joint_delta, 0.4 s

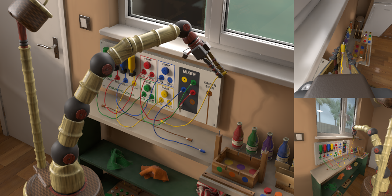R joints 5 20 5 58 -29 66 49, 772 -189 432, 46 -49 -74, -76 -65 -4, 13. Torso joints 17. Base. Camera -512 -1530 1346, 47 73 -50, 84 -54 0

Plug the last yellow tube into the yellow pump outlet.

R467463497498368430532498 B500500500
